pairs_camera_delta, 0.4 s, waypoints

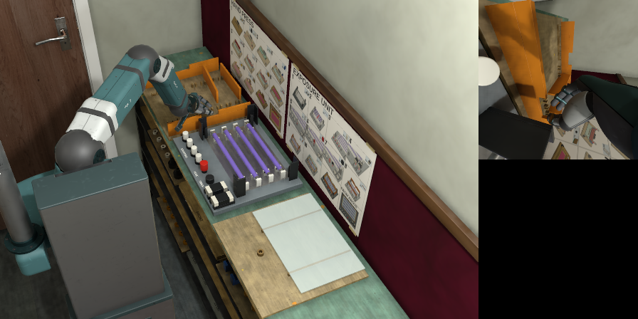R -114 -188 2134, 67 27 69, -39 -65 65, 16, tips 15 32 124, 24 62 125, 7 63 125. Base. Camera 2225, 0 -73 -68

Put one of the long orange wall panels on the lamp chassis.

position x=+0 y=+6 z=+5 rotation rx=+0.0 ry=+0.3 rz=-0.3 grip=+3 thumb thumb_x=+0 thumb_y=-2 thumb_z=+1 index index_x=+0 index_y=+1 index_z=+0 middle middle_x=+0 middle_y=+1 middle_z=+0 | base forward=+0 left=+0 turn_left=+0.0
